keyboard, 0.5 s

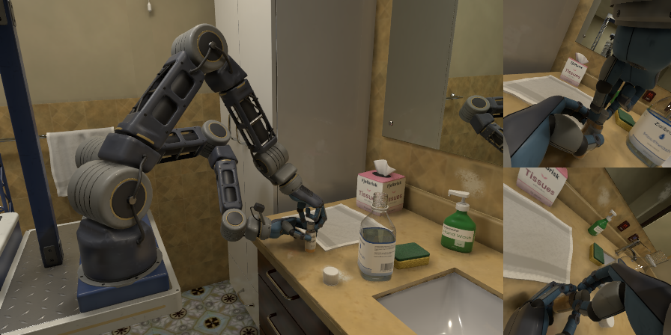R 150 436 885, 1 100 0, 97 0 -23, 13, tips 11 26 104, 19 50 105, 5 54 105, -8 34 49. L 150 468 882, 80 20 -56, -57 0 -82, 21, tips 13 -22 104, 20 -55 105, 5 -56 105, -9 -37 47. Camera 519, -1 29 96, 100 3 0

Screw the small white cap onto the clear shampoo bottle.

R> f1 e14 x13 thumb 3 7 -4 index 0 -1 0 middle 0 -4 -2 ring 0 1 -1 L> x15 thumb -1 1 1
